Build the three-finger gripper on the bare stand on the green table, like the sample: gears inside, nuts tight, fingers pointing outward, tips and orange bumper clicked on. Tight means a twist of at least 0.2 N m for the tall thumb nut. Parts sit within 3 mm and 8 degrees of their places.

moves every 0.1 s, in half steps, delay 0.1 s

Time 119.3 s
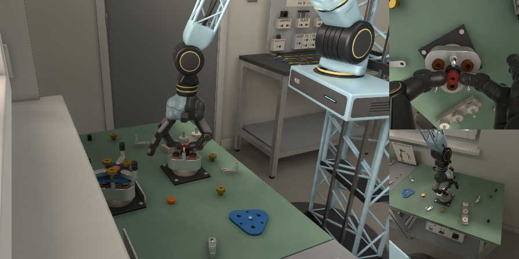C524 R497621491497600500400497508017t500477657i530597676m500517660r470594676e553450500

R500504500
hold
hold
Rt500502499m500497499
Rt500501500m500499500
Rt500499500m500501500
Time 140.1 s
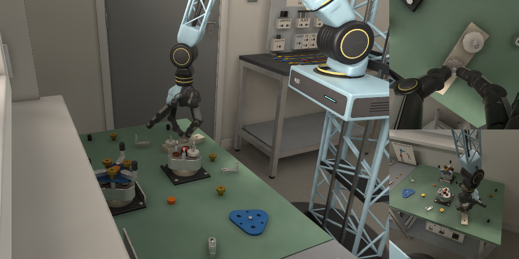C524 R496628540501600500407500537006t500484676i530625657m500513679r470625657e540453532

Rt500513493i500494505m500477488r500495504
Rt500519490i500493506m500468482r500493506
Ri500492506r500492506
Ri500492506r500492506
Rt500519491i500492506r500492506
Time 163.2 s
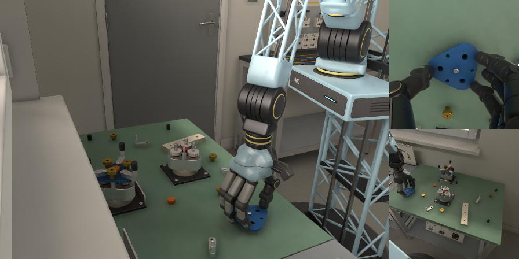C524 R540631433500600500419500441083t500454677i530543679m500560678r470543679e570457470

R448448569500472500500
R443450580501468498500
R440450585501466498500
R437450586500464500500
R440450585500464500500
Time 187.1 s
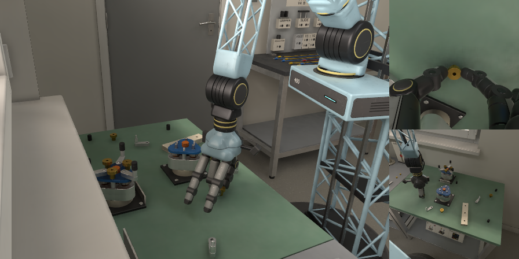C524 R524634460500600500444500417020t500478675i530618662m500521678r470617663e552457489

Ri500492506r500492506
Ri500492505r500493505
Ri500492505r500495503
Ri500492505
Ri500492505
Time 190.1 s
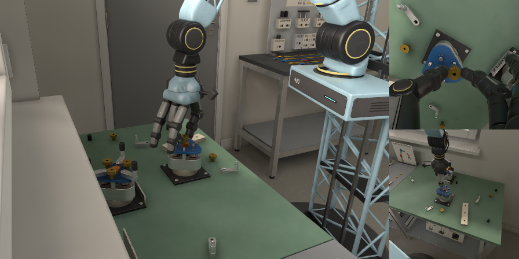C524 R497606484499600499438499421019t500478675i530594676m500520678r470595676e556443518

R500512500
R500510500
R500510500
R500512500
R502512501
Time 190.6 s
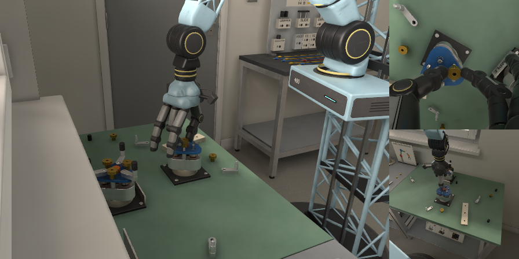C524 R497609483500600499438499422019t500478675i530594676m500520678r470595676e554444517

R502512501
R500508500
R500504500
hold
hold
R500502500500522500500
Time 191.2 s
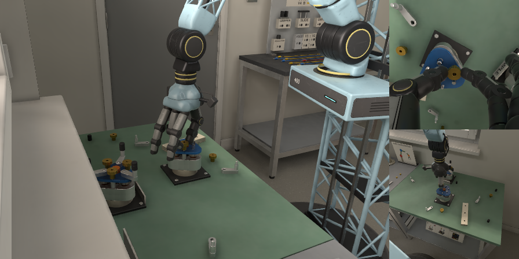C524 R497611484499600499438499422019t500478675i530594676m500520678r470595676e553445516

R500502500500548500500
R500502500500574500500
R501502498500588500500
R502502497500596500500
R499502497500592500500
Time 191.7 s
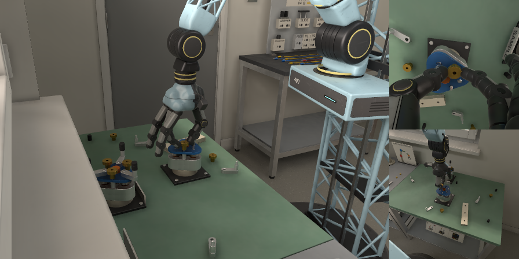C524 R497611484499600499409499458019t500478675i530594676m500520678r470595676e555445511

R499502497500574500500
R499502497500552500500
R499502497500528500500
hold
hold
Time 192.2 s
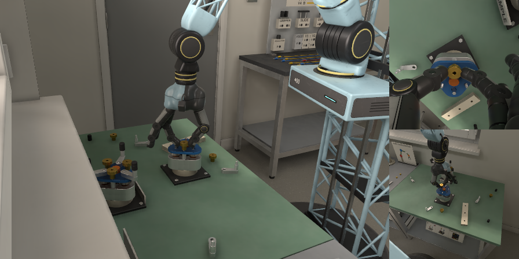C524 R497611484499600500401499514019t500478675i530594676m500520678r470595676e559445503

R500500500
hold
hold
hold
R500500500
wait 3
Rt500512496m500480492
Rt500506498m500490497
R499502497t500499500m500499500
Rm500501500
R499502497
Rt500499500m500501500
Rt500498500i500504498m500501500r500504498
Rt500496500m500504500
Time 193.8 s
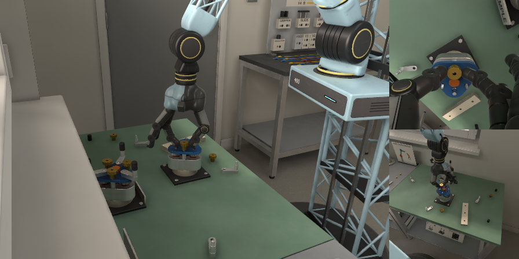C524 R497611484499600500401499514023t500476675i530594676m500523678r470595676e559445503

hold
Ri500508497r500507496
Ri500517491m500501500r500516491
R499500502500498500500t500499500i500516491r500516490
R499500502500494500500i500516489r500516489
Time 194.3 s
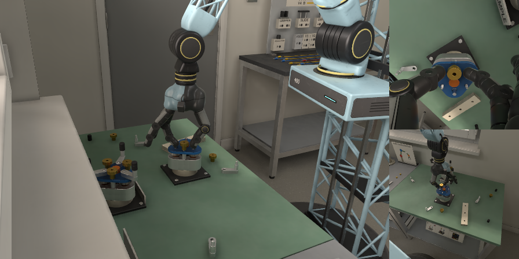C524 R497611484499600500401499514031t500472676i530605671m500526678r470605671e559445503

R500500500499492497500i500512491r500512491
R500500500499490497500i500509493r500509493
R489502502r500505496
R475504505i500502498
R471504498r500501499
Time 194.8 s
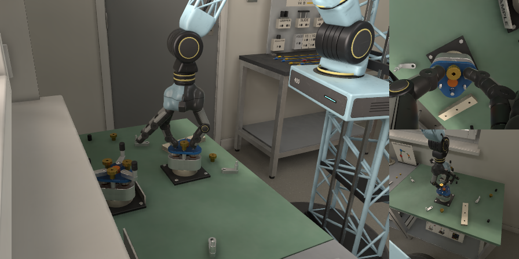C524 R496611484500600500400500508031t500472676i530624658m500526678r470624658e557446504

R472502484
R478502471t500507499i500503497
R482504465501500503500t500511498
R517502470t500513498r500502498
R570500484t500511498
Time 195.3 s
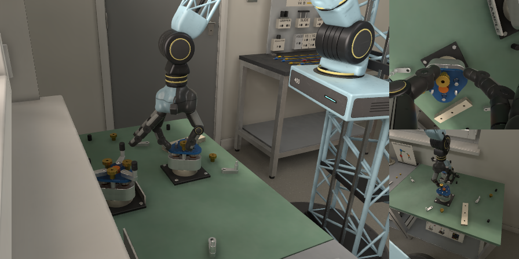C524 R491612479500600500400500508037t500466677i530622659m500526678r470623659e555449501

R582498503t500503500
R545498522t500498500
R507502533
R495502540r500503497
R477502540
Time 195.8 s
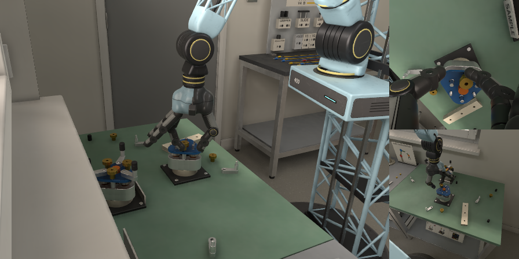C524 R502611479499600499400499507034t500473675i530622659m500531679r470623659e561444502

R445502529m500488498
R437502502m500488497
R457500482m500496499
R475500469m500501500
R481502464t500510499
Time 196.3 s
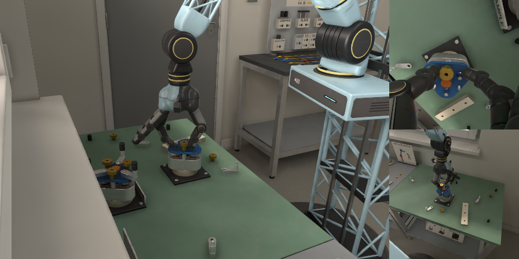C524 R493611483501600500400501507038t500463677i530622659m500524677r470622659e555447504

R516502472t500512499
R570500484t500511498
R582498503t500503499
R544498521t500499500
R507500533
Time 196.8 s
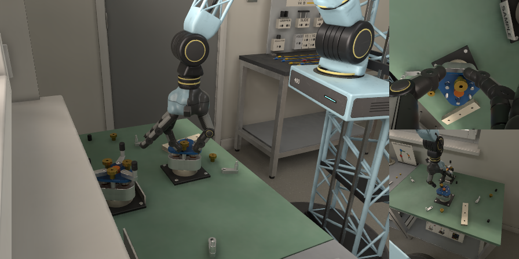C524 R502612478500600500400499508029t500474675i530622659m500526678r470622659e560445500

R497502538m500498500
R476502541
R445504529t500499500m500488498
R438502503m500487498
R457500482m500496499
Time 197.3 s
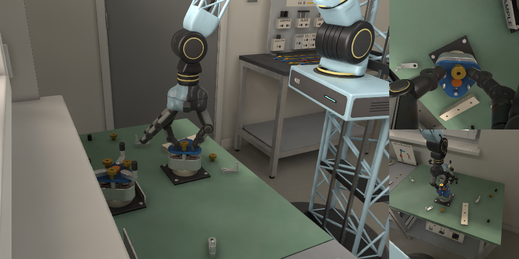C524 R497612484499600500400500507033t500472676i530622659m500529679r470622659e557446504

R475498469m500501500
R481502464t500510498
R517502470t500512498
R569500485t500510498
R579498504t500503499
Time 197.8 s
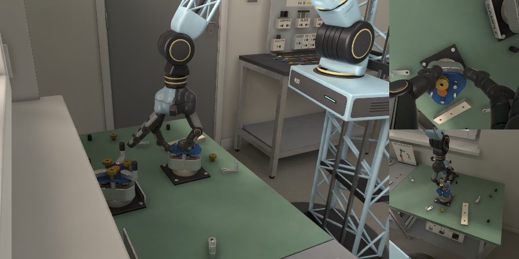C524 R492612478500600500400500508033t500470676i530622659m500526678r470622659e556448501

R544498521t500499500
R505500532
R498502539t500498501
R476502541m500495499
R445502529m500488498
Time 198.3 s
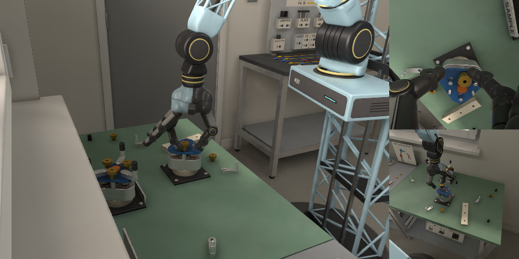C524 R502611481499600500400499506041t500472676i530622659m500537680r470622659e560444503

R437502502m500487498
R457500482m500496500
R475500469t500505499m500501500
R481502464t500510498
R517500470t500512497
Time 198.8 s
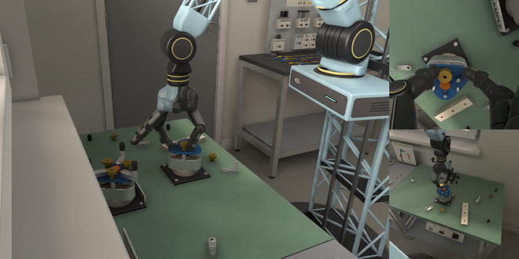C524 R492611481501600500400501508038t500463678i530622659m500524678r470622659e555448503

R569498485t500511497
R580498502t500503499
R544500521t500499500
R507502533t500497501
R498502539
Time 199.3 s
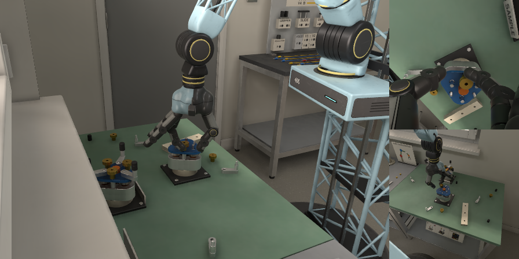C524 R503611478499600500400499507031t500474675i530622659m500528678r470622659e561444501

R476502541m500496500
R444502531m500488498
R437502502m500487497
R457500482m500496499
R475500469t500505499m500501500
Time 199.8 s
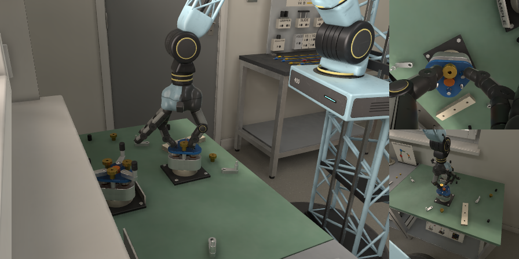C524 R494612484500600500400500507036t500467677i530623659m500526678r470622659e556447505

R481502464t500510498
R517502470t500512498
R569500485t500511498
R579498504t500503499
R544498521t500499500
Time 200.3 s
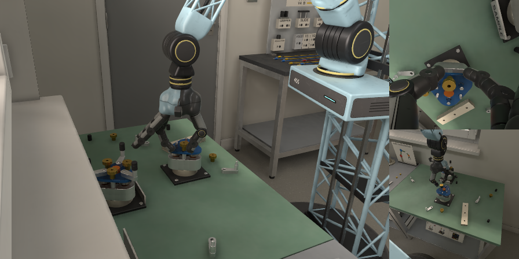C524 R497612477500600500400500508030t500473676i530623659m500526678r470622659e558447501

R507500533
R498502539
R476502541m500496499
R445502529t500499500m500488498
R437502502m500487498
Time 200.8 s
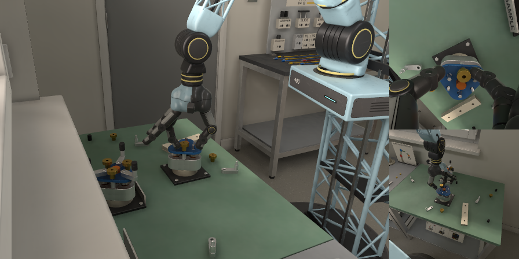C524 R500611483499600500400499507040t500472675i530623659m500535679r470622659e559444504

R457500482m500496499
R475500469m500501500
R481502464t500510499
R487502472t500512498
Rt500510498
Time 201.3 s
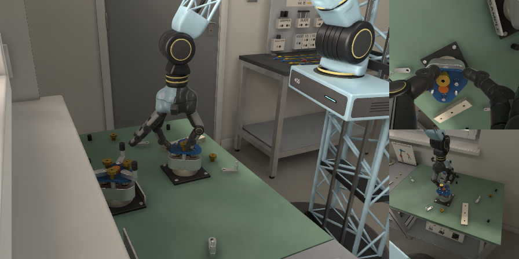C524 R491612479500600500400500508037t500466677i530623659m500526678r470622659e555448502

R499498497t500503499
Rt500499500
hold
hold
R547500497
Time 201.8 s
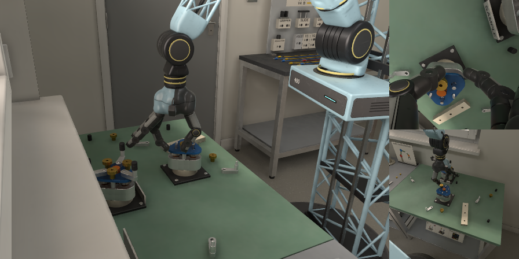C524 R491612477500600500400500508030t500473675i530623659m500526678r470622659e555449501

R587500499
R575498513
R529500529
R499502535
R490502541
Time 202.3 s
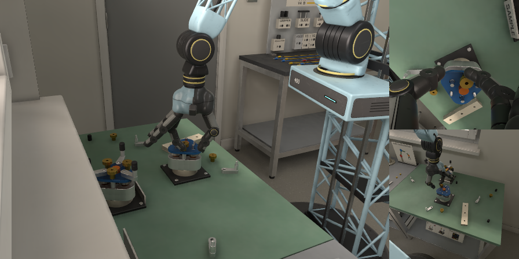C524 R502611479499600499400499507034t500472675i530623659m500529678r470622659e561444502

R463502538m500494499
R438504522m500487498
R442502493
R466500475m500498500
R477500466m500501500
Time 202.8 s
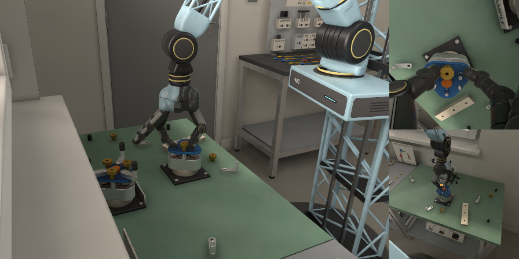C524 R493611483501600500400501507038t500463677i530623659m500525678r470622659e555447504

R491502466t500511498
R537500476t500511498
R579498492
R569496511t500501500
R529500529t500498500
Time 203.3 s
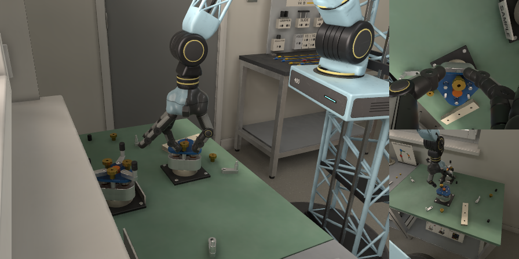C524 R501612477500600500400500508030t500473675i530623659m500526678r470623659e559446501

R500502536
R490502541
R463502538m500493499
R439502517m500487498
R442502493m500491498
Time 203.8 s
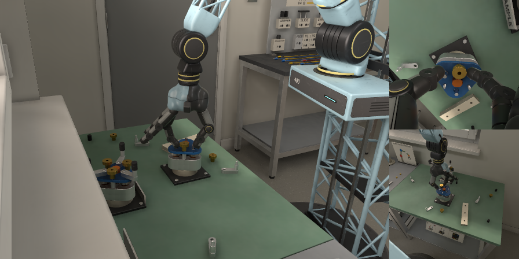C524 R497612484499600500400499507035t500471675i530623659m500529678r470623659e558445504

R468500477m500498500
R479500467t500508499m500501500
R490502465t500511499
R537500476t500512498
R580498490
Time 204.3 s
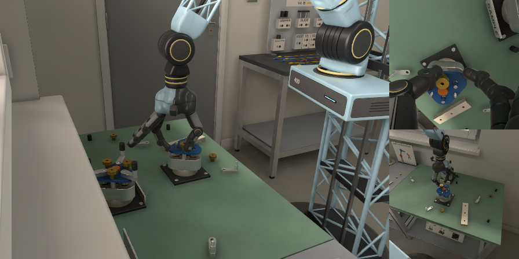C524 R492612478500600500400500508033t500470676i530623659m500526678r470623659e555448501

R569498511t500501500
R528500527t500498500
R499502535
R492500542
R465502539
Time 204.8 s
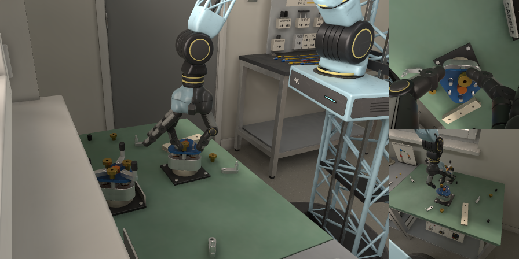C524 R502611480499600500400499506040t500472675i530623659m500535679r470623659e560444503

R439504520m500487498
R442502493
R466500475m500498500
R477498466t500507499m500501500
R490500465t500511498
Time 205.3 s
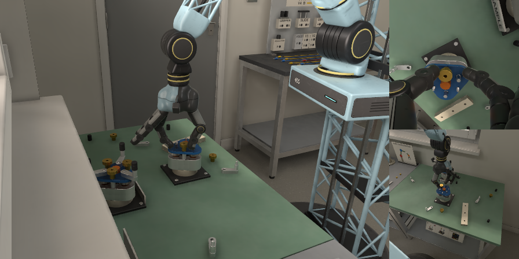C524 R493612481500600500400500508039t500463677i530623659m500525678r470623659e555448504

R537500476t500512498
R580500490
R569498511t500501500
R528498527t500498500
R499500535
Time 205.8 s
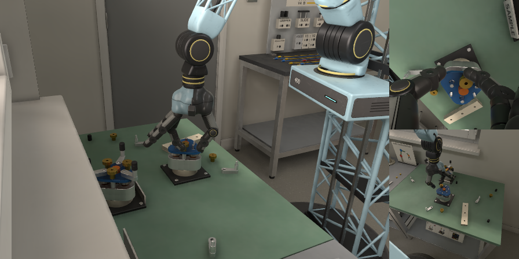C524 R503611478499600500400499508030t500474675i530623659m500528678r470623659e560445501

R492502542
R466502538m500493499
R438502519m500487498
R441502492
R466500475m500498499
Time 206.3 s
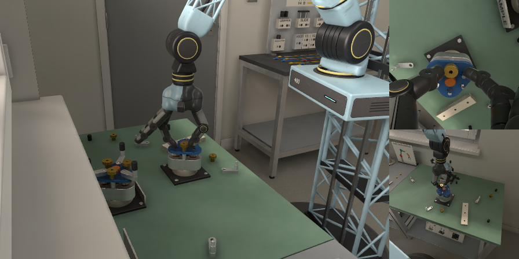C524 R494612484500600500400500508036t500467676i530623659m500526678r470623659e556446505

R478500464t500508499m500501500
R490502465t500511498
R537500476t500512498
R582498491
R570498510t500501500
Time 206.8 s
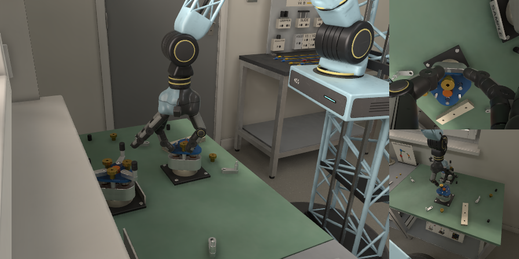C524 R497612477500600500400500508030t500473675i530623658m500526678r470623659e556448501

R528500527t500498500
R499502535
R490500541t500498501
R460500543
R433502540
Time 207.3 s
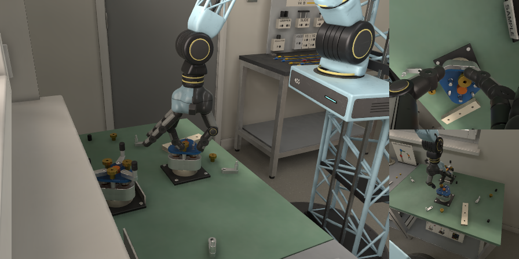C524 R501611480499600499400499505035t500472676i530623658m500530679r470623659e560444503

R442502512m500496499
R466500475
R477502461t500508498
R491502458t500512497
R537500472t500514497
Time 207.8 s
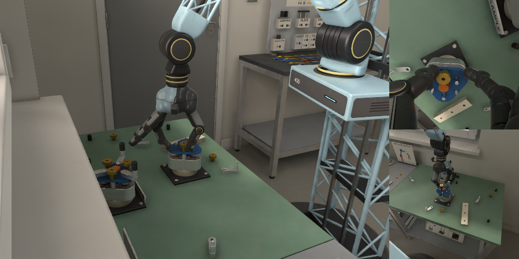C524 R491612480500600500400500508040t500464677i530623658m500527678r470623659e555448503

R580498490t500509498
R568498513t500501500
R526500529t500498501
R499502535t500497501
R490502541
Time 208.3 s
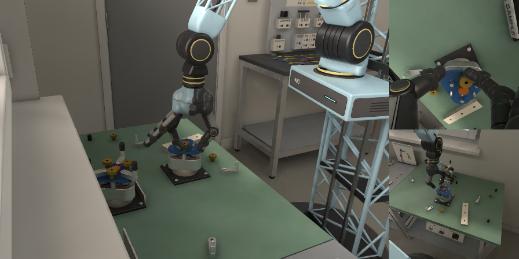C524 R502612478499600499400499506031t500473676i530623658m500527678r470623659e561444502

R463502543
R432502542
R439500520
R466498478
R479502463t500509498
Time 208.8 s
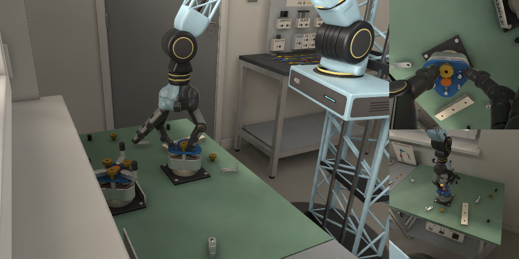C524 R493611484501600500400501507041t500462678i530623658m500527678r470623659e555447505

R483502460t500512497
R489500474t500514497
R498498489t500511497
Rt500502500
Rt500498501
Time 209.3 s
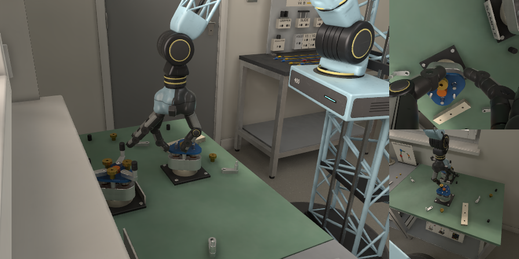C524 R491612477500600500400500508029t500475675i530623658m500527678r470623659e555449501

R507500500
R546500499
R581500500t500498500
R569498511
R528500527t500499500
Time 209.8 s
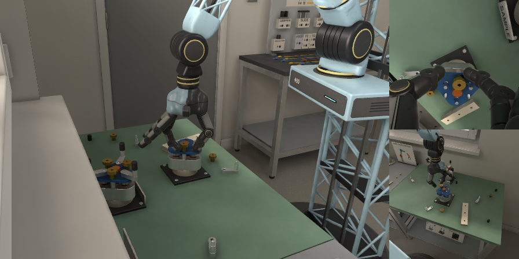C524 R502612477500600500400500508031t500472676i530623658m500527678r470623659e559446501

R499502535
R490502541
R463500543
R433502540
R440502511m500495499
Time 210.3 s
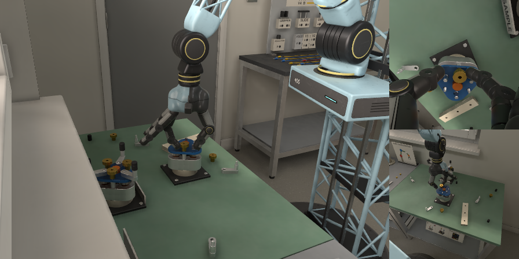C524 R498611483499600500400499506034t500471676i530623658m500529678r470623659e559445504

R466500475m500499500
R479502463t500508499
R490500460t500512498
R536498471t500514497
R581498488
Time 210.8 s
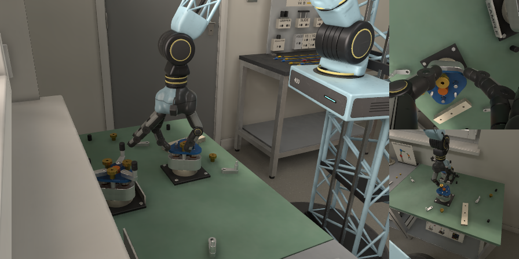C524 R492612478500600500400500508034t500469676i530623658m500527678r470623659e555448502

R568498513t500502500
R526500529t500498501
R499502535t500497501
R494500542
R479496539502504501500
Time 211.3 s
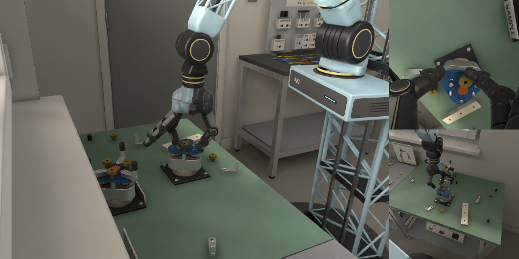C524 R502611479499600499400499506033t500473676i530623658m500528679r470623659e560444503

R465490535503506502500m500496499
R473486516m500491498
R489484498
Rm500499500
R501496498499500502500
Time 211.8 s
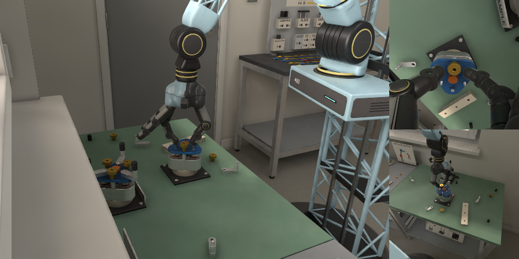C524 R497608484498600500400498508031t500472676i530623658m500526678r470623658e560444505

hold
hold
Rt500502500i500501499m500498500r500502498
R499498502t500505500m500495500
Rm500495500
Rt500505500i500502498m500495500r500502498
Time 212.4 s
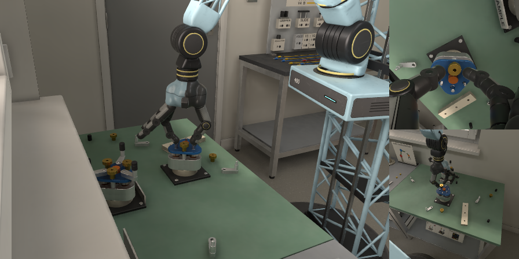C524 R497608484497600500400497508028t500473676i530623659m500524678r470623659e561443505

Rt500505500m500495500
Rt500505500m500495500
Rt500505500m500495500
Rt500505500m500495500
Rt500505500m500495500
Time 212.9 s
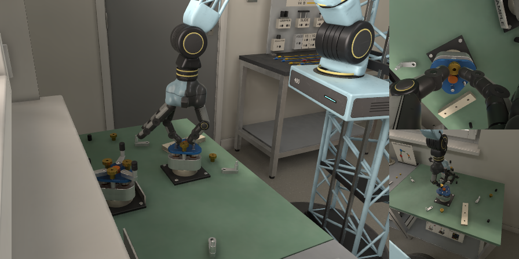C524 R497608484497600500400497508013t500481676i530622660m500517678r470622660e561443505

Rt500505500m500494500
Rt500505500m500494499
Rt500505500m500493499
Rt500505500m500496499
Rt500504498i500502498m500490496
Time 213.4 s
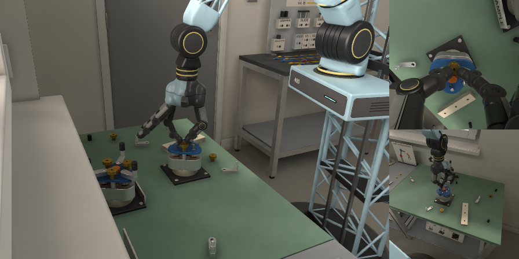C524 R497608484497600500400497508003t500487676i530622660m500514679r470622660e561443505

Rt500513493i500499501m500474487r500499500
Rt500522487i500496504m500461476r500496504
Rt500526485i500493506m500457473r500493506
Ri500491506r500493505
Ri500492506r500493505
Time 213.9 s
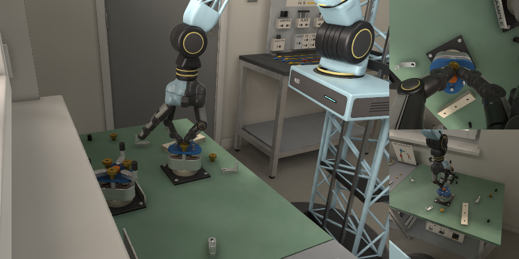C524 R497608484497600500400497508002t500488676i530616664m500513679r470616665e561443505

Ri500492505r500493505
Ri500492505r500493504
R503504499
R503508499501504498500i500494504r500497502
R503512499501510498500i500494503r500495503
